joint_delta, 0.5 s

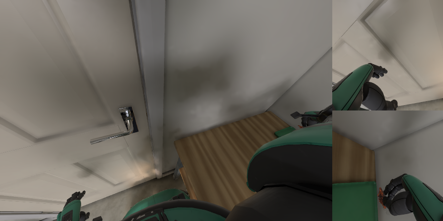R joints 12 34 75 74 1 -64 -41, 162 -847 866, -33 -32 -89, 70 -72 0, 0, tips 17 46 121, 23 64 124, 6 52 124, -10 43 56, -22 42 51. L joints -45 22 -4 114 -37 -27 67, 254 292 646, 17 5 -98, -95 -26 -18, 77, tips 15 -13 124, 21 -106 124, 4 -106 126, -13 -107 121, -21 -38 54. Torso joints 275. Base. Head -20 42. Camera 117 -29 1329, 63 -25 -74, -34 -94 3

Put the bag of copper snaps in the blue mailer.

R555411496674440387636500t499504498i500498500m500495498r500500500l500500500 L500499500500499500500501t500499500i499500500m499500500r500500501l500500500 B500500500
